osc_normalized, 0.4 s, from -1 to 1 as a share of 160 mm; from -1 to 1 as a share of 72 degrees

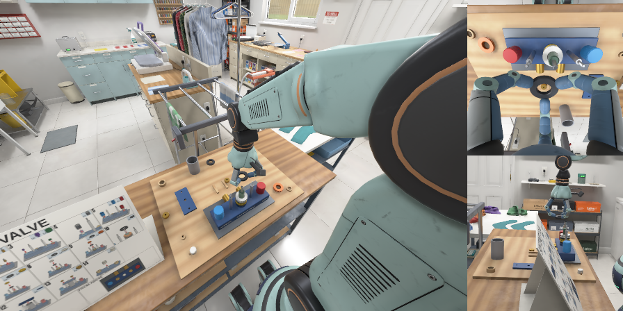R 324 -52 185, 1 0 -100, 51 86 0, 38, tips 0 -29 132, 23 13 131, -23 13 132. Base. Camera 43 165 634, 60 -39 -69, -55 -84 0

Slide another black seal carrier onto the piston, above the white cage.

[-0.151, 0.108, -0.161, 0.000, 0.000, 0.000, 0.67, 0.000, 0.000, 0.000, 0.000, 0.000, 0.000, 0.000, 0.000, 0.000, 0.000, 0.000, 0.000]
